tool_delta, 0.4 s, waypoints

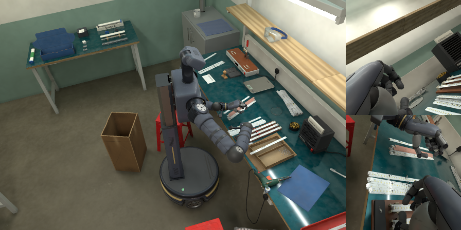R 353 1489 1284, 3 100 4, 14 -5 99, 5, tips 17 33 107, 18 61 108, 7 44 74, -10 40 66, -21 39 60. L 413 1452 1484, 84 53 -13, -52 85 8, 8, tips 17 -31 107, 18 -63 108, 7 -44 74, -10 -40 66, -21 -39 59. Base. Camera 2293, -7 70 71, 100 10 0

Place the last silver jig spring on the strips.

R516491501500498555500t500500500i500500500m500499499r500500500l500500500 L500500500500500500501t500501500i500501500m500500500r500500499l500500500 B500500500
